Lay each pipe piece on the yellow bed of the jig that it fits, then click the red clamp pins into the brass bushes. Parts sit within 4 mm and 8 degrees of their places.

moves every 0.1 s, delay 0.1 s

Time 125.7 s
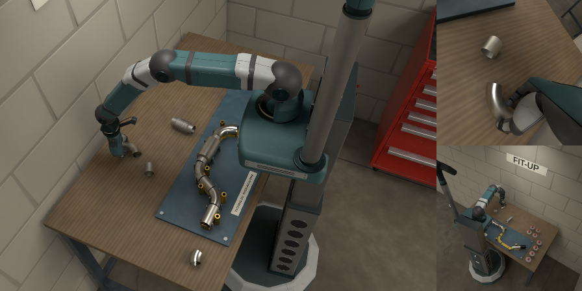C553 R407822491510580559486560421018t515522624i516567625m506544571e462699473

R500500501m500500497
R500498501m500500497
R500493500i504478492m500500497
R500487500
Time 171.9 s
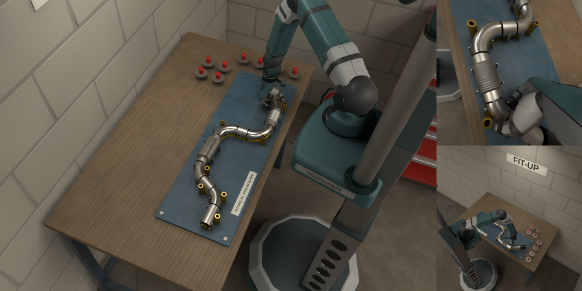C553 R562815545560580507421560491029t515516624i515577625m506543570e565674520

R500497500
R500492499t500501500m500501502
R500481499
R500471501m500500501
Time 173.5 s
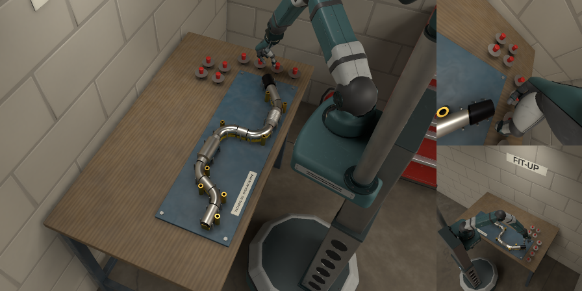C553 R555794588533594490438530573027t515518624i515576625m506543574e574668520

R494504549511526516500
R495508542509521515500
R496515531507516511500
R498520521505511508500
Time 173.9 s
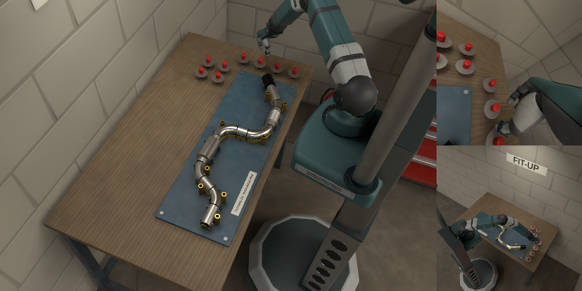C553 R552796610506600496469505595027t515518624i515576625m506543574e576682526

R499523512503506505500
R499521506502503502500
R499514502
R500507500501500500500
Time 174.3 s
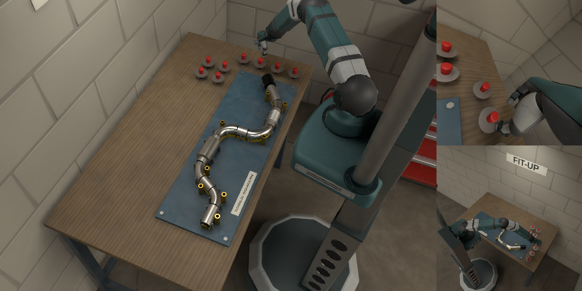C553 R551804615500600499477501597027t515518624i515576625m506543574e576689527

hold
R500501499
hold
hold
R500500500
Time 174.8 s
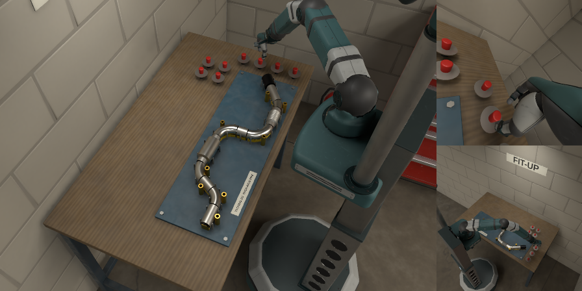C553 R551806615500600500477500597027t515518624i515576625m506543574e576691527

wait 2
R500502500t500505500i500495500
R500505499
R500510498i500495500
R499515498
R499518498t500510498i501490498m500500498
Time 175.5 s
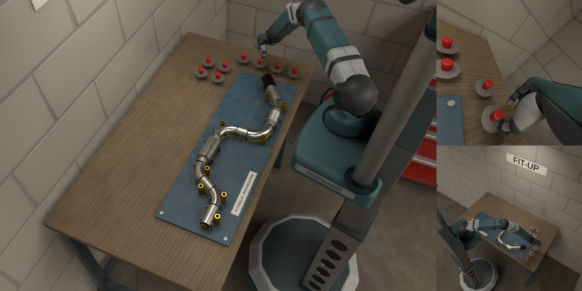C553 R551808615500600500477500597021t515522624i515571625m506543574e576693527

R500517500t500504499i500495499m500500499
R500515500t501512497i502487497m500500498
R500512500t500496501i499505501m500500501
R500508499
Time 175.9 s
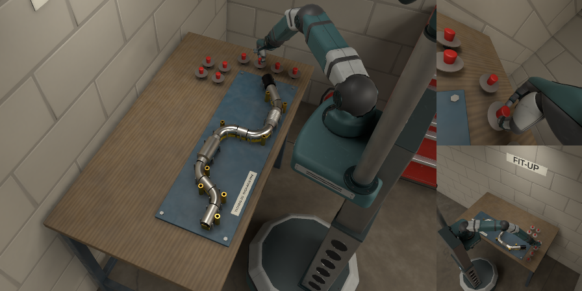C553 R551815615500600500477500597009t515529623i516563624m506543573e576700528

R500505500t500493502i499508502
Rt500497501i500503501
hold
Rt500501500
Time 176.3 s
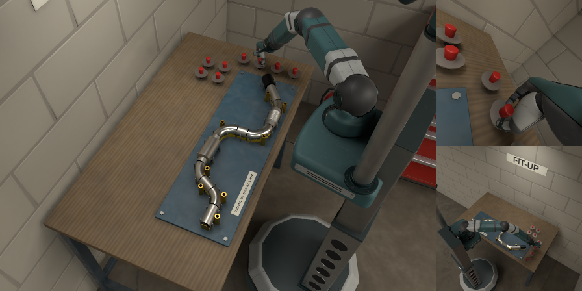C553 R551817615500600500477500597019t515523625i515570626m506543574e576701528

hold
hold
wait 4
Rt500506500i500493500
hold
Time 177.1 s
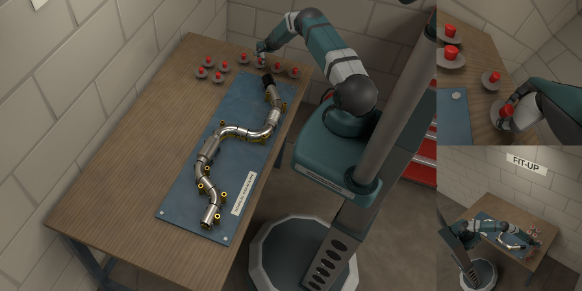C553 R551817615500600500477500597017t515525625i515569626m507543574e576701528

Rt500506500i500493500
Rt499505500i500492500
Rt500500499i501493500
Rt500503499i500495498
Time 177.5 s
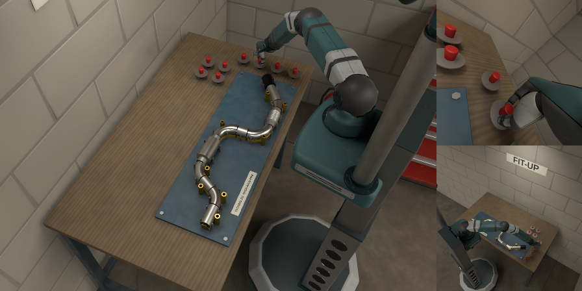C553 R551817615500600500477500597009t515529625i515562627m506543574e576701528

Rt501510497i502490496m500500498
Rt501517495i502485494m500500497
R500498499t502518495i503484494
R499495499m500500497
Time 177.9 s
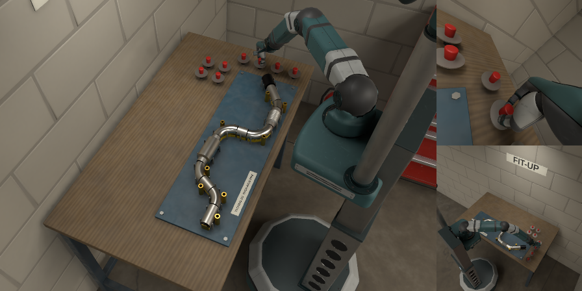C553 R551817614500600500477500597007t515531624i515561626m507544571e576701528

R499485499t502516495m500500497
R500473500m500500497
R501462499m500500497
R501456496
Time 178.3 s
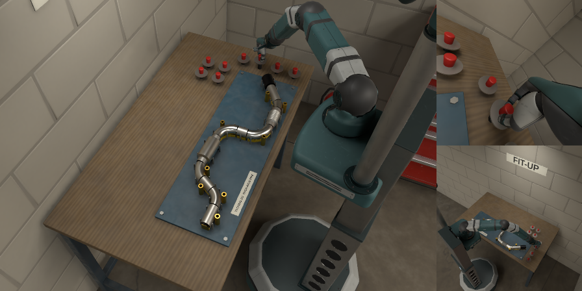C553 R551807614500600500477500597007t516531624i516561626m507544568e576692527

R503457489m500500497
R506462479
R510472465m500500497
R514484452
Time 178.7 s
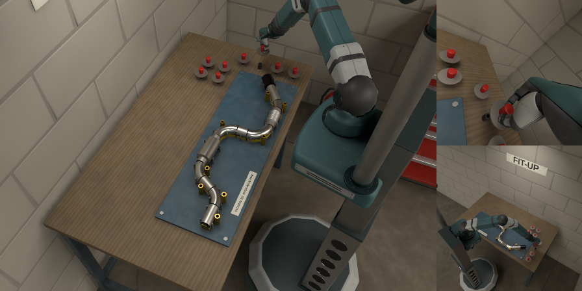C553 R553792606500600500477499597007t516531624i516561626m507544565e577672523

R517494443
R518499438499501500500m500501499
R519500435
R519501434499501500500
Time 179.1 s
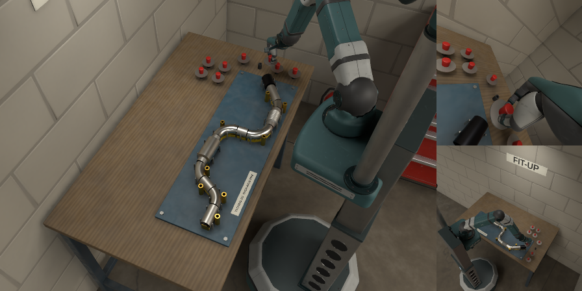C553 R559790585500600501478499597007t516531624i516561626m507544563e578661518

R519501435
R519501437499501500500
R518501442
R515501450499501500500
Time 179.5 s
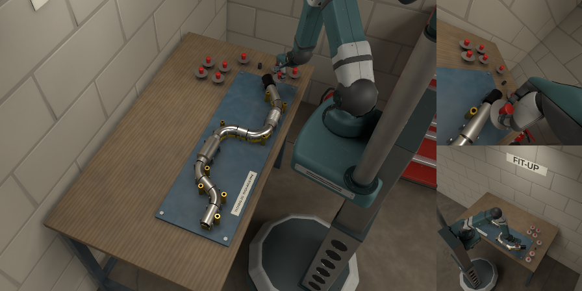C553 R567790558500600500479499598007t516531624i516561626m507545563e580652513

R512500460
R508500471
R505500482
R503501491
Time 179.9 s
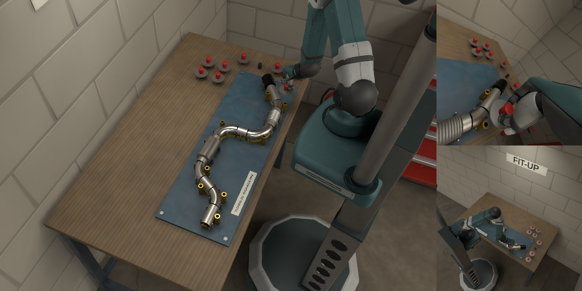C553 R571790542500600500480500598007t516531624i516561626m507545563e582650512

hold
R501500499
hold
R500500499500500500500
R500500500
hold
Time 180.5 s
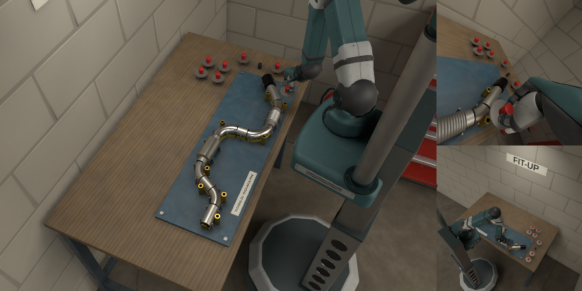C553 R572791541500600500480500598007t516531624i516561626m507545563e582650512

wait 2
R500502500
R500506500
R500512500
R501517500
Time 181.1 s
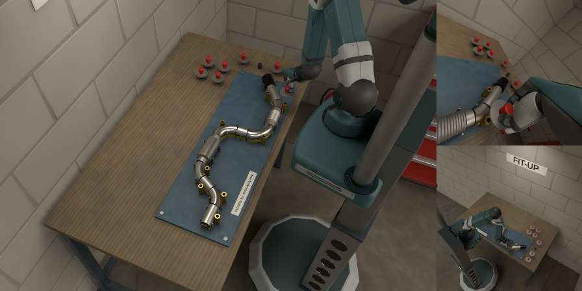C553 R572792541500600500480500598007t516531624i516561626m507545563e581652514

R500521501
R500521501
R500518500
R500514499
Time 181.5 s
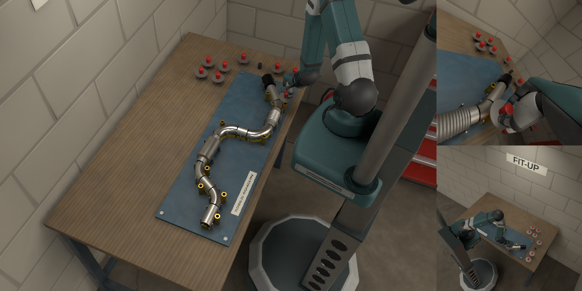C553 R572801542500600500480500598007t516531624i516561626m507545563e581661519

R500509500
R500505500
hold
hold
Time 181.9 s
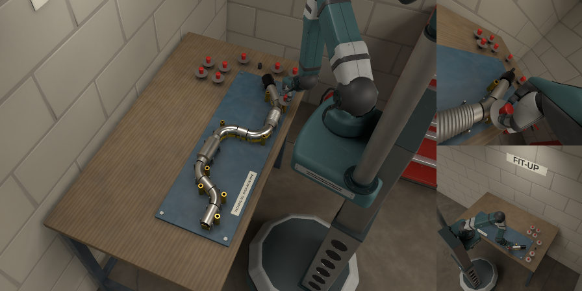C553 R572804542500600500480500598007t516531624i516562626m507545563e580663520

R501503500
R501505500
R500508499
R500511499
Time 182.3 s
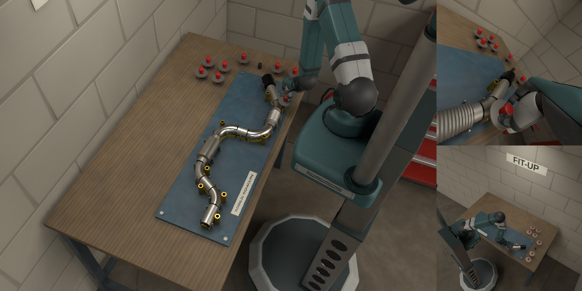C553 R572805542500600500480500598007t516531624i516561625m507545563e580664520

R500513500
R501515499
R501514499
R501512499
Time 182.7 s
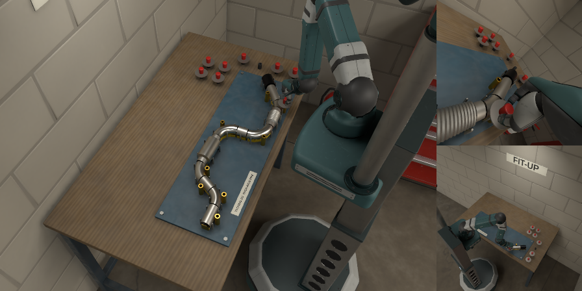C553 R572808542500600501480499598007t516531624i516561625m507545563e580668522

R500512499499500500500
hold
hold
R501508499
R501504499
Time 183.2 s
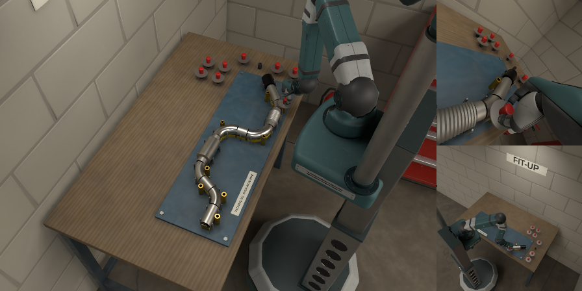C553 R572808542499600501480499598007t515530624i516561625m507545563e580668522

R500501499
R500498499
R501497499
hold
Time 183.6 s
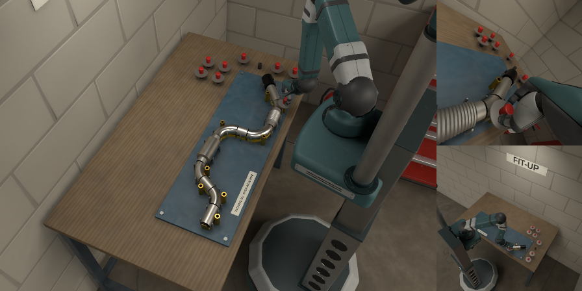C553 R572808542500600500480500598007t516531624i516561625m507545563e580667522

hold
R500499500t500511497i501487496
Rt500504499i500496499
Rt500499500i500501500
Rt500497500i500503500
Rt500496500i500504500
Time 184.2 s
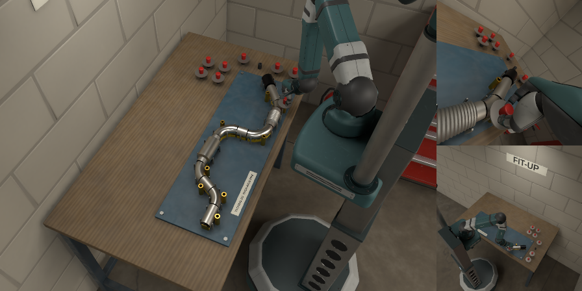C553 R572808542500600500480500598011t515529624i516563626m507545563e580667522

Ri500503500
Rt500499500i500503500m500500502
Rm500499506
Rt500498500i500503500m500498507
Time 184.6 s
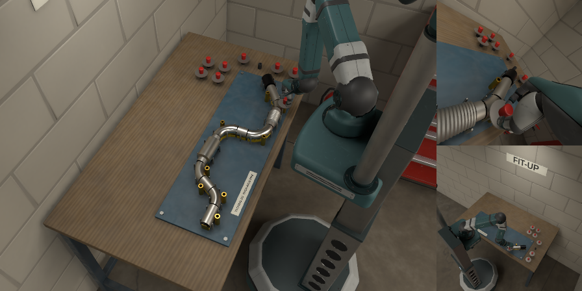C553 R572807542500600500480500598014t515526624i515567626m507544565e580667522

R500496500m500499507
R500491500m499500505
R501481500m500500502
R501473502500501500500t500499500m500500502
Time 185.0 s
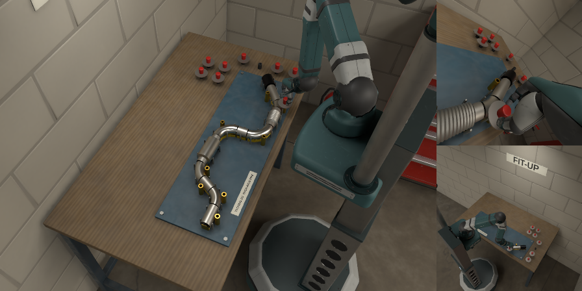C553 R572803542500600500480500598017t515525624i516570626m506543572e580663520

R503472509
R506478518500503500500
R510488533500504500500
R514496546500506500500
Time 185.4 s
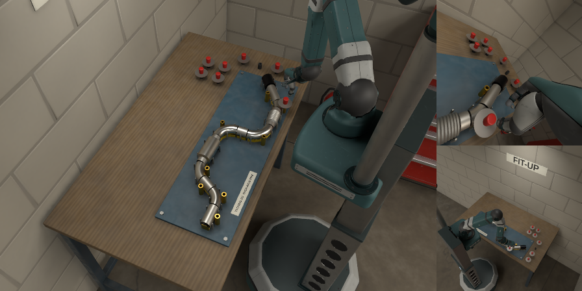C553 R574795549500600500484500599017t515524624i516570626m507543574e584654515

R518499557500506500500
R520500562500507500500
R521500564500506500500
R521500562500505500500
